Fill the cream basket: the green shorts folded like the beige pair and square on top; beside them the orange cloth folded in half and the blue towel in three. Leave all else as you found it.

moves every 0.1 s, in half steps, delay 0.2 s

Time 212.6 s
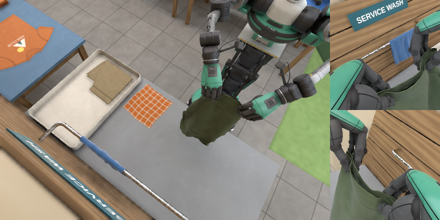C566 R563668346524595479492480402000t516545622i519560626m503558625r487551621l472553609e578654454 L587668329462591514576522560000t515463626i521447626m502450627r488453621l472451610e691629389

hold
hold
hold
hold
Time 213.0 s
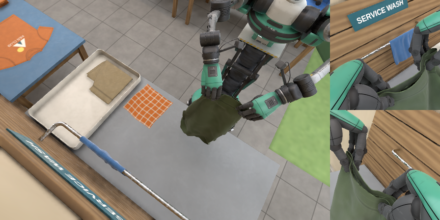C566 R563668346524595479492480402000t516545622i519560626m503558625r487551621l472553609e578654454 L587667330462591514576522560000t515463626i521447626m502450627r488453621l472451610e691628389

hold
hold
hold
hold
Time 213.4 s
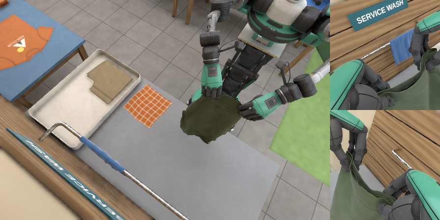C566 R563668346524595479492480402000t516545622i519560626m503558625r487551621l472553609e578654454 L587667330462591514576522560000t515463626i521447626m502450627r488453621l472451610e691628389

hold
hold
hold
hold
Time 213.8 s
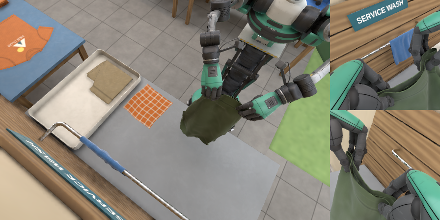C566 R563668346524595479492480402000t516545622i519560626m503558625r487551621l472553609e578654454 L587667330462591514576522560000t515463626i521447626m502450627r488453621l472451610e691628389

hold
hold
hold
hold
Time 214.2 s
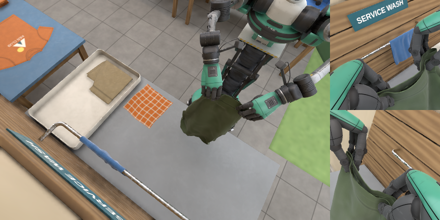C566 R563668346524595479492480402000t516545622i519560626m503558625r487551621l472553609e578654454 L587667330462591514576522560000t515463626i521447626m502450627r488453621l472451610e691628389

hold
hold
hold
hold
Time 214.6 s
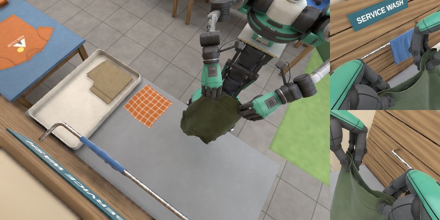C566 R563668346524595479492480402000t516545622i519560626m503558625r487551621l472553609e578654454 L587667330462591514576522560000t515463626i521447626m502450627r488453621l472451610e691628389

hold
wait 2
R500494500 L501494502498504501500
R500488500497498500500 L501490502497510503500
R500482500494496502500 L503482500497518505500e507524483
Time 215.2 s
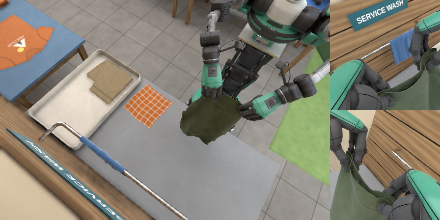C566 R563668346524595479492480402000t516545622i519560626m503558625r487551621l472553609e578654454 L587667330462591514577522560000t515463626i521447626m502450627r488453621l472451610e691628389

R500478500491496502500 L503476500495524507500e504532480
R500476500491496502500 L504476499495526507500
R500476500491496502500 L503476500495524507500
R500480503493496501500t504530482 L501482502494520505500
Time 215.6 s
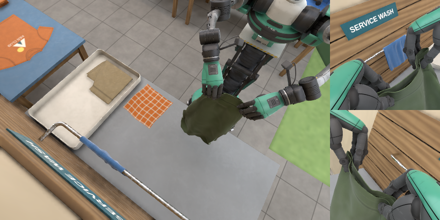C566 R562663345524594475495475403000t516545622i519560626m503558625r487551621l472553609e578653455 L588663330461590518584528546000t515463626i521447626m502450627r488453621l472451610e691634385

R500486503494498500500 L501486502495514504500
R500492503
hold
hold
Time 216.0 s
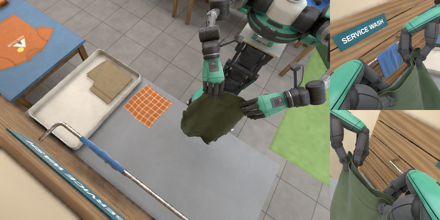C566 R562661345524593471496471404000t516545622i519560626m503558625r487551621l472553609e577653455 L588660330460590519588531537000t515463626i521447626m502450627r488453621l472451610e689638384

hold
hold
B501498500
B503494500
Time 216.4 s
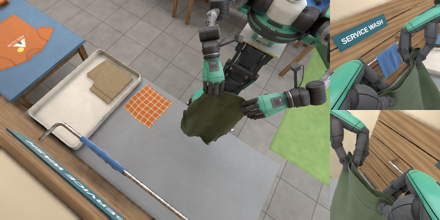C566 R562661345524593471496471404000t516545622i519560626m503558625r487551621l472553609e577653456 L588660330460590519588531537000t515463626i521447626m502450627r488453621l472451610e689638384

R498498501 B505488500
B506482500
B508476500
B510470499
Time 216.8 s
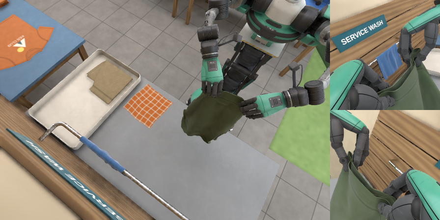C566 R559661346523593471496471404000t516545622i519560626m503558625r487551621l472553609e572653456 L584660330460589520588532537000t515463626i521447626m502450627r488453621l472451610e684638385

B512465499
B513460500
B515456500
B517451499
